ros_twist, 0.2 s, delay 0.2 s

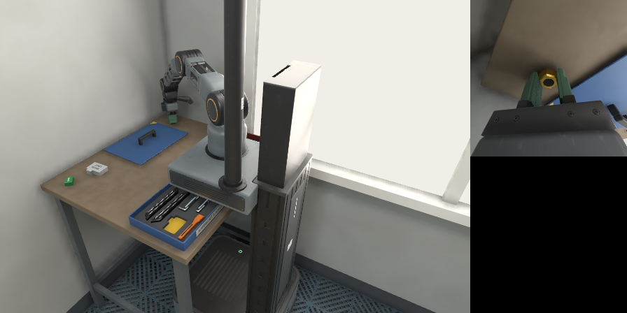R 570 -300 843, 0 0 -100, -77 64 0, 28. Base. Camera -450 857 1606, 41 -73 -55, -87 -49 1

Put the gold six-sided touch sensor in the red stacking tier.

twist: {linear: {x: -0.048, y: 0.002, z: 0.130}, angular: {x: 0.00, y: 0.00, z: -0.24}}
gripper: {position: 0.000}
cmd_vel: {linear: {x: 0.000, y: 0.000}, angular: {z: 0.00}}
